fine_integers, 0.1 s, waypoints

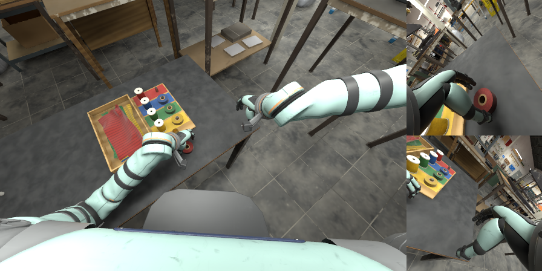R 427 -115 161, 0 0 -100, 95 32 0, 65, tips 13 0 105, 18 78 106, 4 78 106. L 366 87 36, 0 0 -100, -91 42 0, 65, tips 13 0 105, 18 -78 105, 3 -78 106. Base. Camera 141 4 582, 44 3 -90, 5 -100 -1
42717,-11456,16131,18362,25479,-18,6471,1267,49,10454,1818,7800,10558,380,7760,10569,36593,8671,3559,-16898,26473,0,6523,1260,-19,10451,1814,-7809,10546,321,-7795,10572,0,0,0

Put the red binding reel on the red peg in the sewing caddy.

42707,-11423,16178,18360,25475,-21,6504,1254,-4,10454,1815,7753,10555,384,7775,10570,36593,8671,1559,-16885,26488,-21,6590,1266,-61,10448,1810,-7825,10545,325,-7857,10571,60,-65,3
